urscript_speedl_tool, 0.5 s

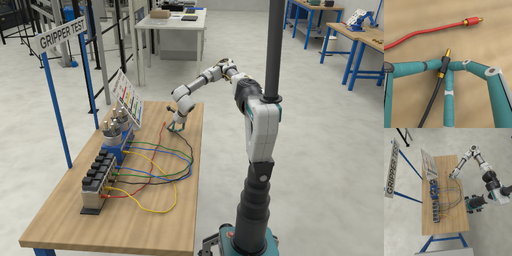R -104 895 1560, -29 82 50, 81 -7 59, 5, tips 0 -18 197, 4 2 199, -2 3 199. Base. Camera 917, 1 49 87, 100 -1 0

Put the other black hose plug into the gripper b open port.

speedl(in_tool([0.065, -0.112, -0.084, 0.26, 0.04, -0.36]), a=5)
rq_move(183)
set_thumb([0.000, -0.023, 0.014])
set_index([0.024, 0.013, 0.026])
set_middle([-0.023, 0.013, 0.026])
set_base([0.000, 0.000, 0.000])
